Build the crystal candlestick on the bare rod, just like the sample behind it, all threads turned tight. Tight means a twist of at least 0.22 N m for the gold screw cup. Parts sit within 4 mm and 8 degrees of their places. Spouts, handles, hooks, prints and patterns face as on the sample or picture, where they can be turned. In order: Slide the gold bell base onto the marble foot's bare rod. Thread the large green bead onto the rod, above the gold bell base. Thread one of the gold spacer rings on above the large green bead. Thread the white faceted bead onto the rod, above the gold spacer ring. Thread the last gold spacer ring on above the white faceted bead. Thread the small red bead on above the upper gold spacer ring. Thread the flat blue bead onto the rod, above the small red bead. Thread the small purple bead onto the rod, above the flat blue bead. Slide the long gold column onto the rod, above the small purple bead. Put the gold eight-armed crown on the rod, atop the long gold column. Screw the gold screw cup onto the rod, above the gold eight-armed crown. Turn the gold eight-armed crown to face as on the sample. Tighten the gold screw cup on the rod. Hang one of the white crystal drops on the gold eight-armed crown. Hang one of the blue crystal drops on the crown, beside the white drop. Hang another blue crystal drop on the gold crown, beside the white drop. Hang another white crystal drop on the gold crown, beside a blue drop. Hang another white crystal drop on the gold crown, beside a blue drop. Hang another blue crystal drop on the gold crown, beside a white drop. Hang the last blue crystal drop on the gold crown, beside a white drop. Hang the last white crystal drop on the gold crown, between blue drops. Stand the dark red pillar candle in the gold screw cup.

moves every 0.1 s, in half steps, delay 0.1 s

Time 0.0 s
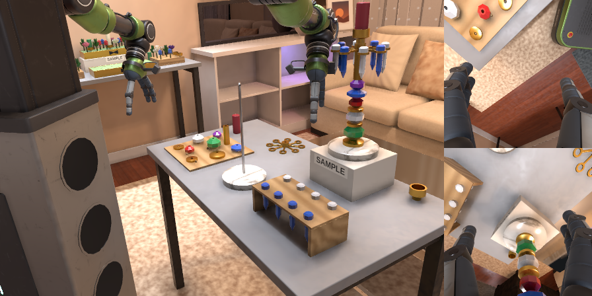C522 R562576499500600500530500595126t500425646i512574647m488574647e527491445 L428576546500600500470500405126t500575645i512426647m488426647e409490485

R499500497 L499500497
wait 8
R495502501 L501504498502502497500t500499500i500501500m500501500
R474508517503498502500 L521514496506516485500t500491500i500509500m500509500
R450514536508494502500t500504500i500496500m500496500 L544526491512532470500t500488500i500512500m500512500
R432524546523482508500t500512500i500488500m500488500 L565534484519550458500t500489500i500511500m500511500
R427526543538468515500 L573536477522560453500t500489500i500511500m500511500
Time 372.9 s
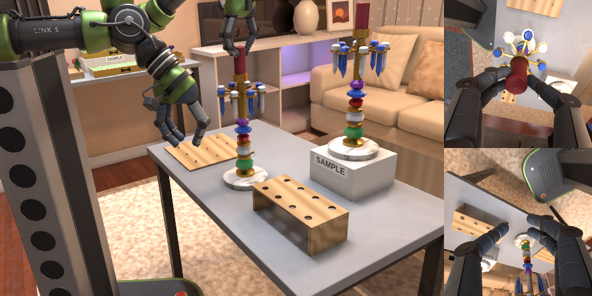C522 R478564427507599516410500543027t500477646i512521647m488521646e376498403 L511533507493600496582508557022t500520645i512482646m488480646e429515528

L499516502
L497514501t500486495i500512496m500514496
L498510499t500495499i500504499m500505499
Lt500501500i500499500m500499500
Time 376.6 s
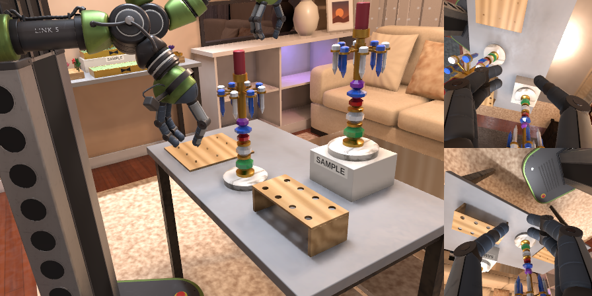C522 R478564427507599516410500543027t500477646i512521647m488521646e376498403 L535528548493600496582508557048t500533645i512468647m488468647e449513530

done
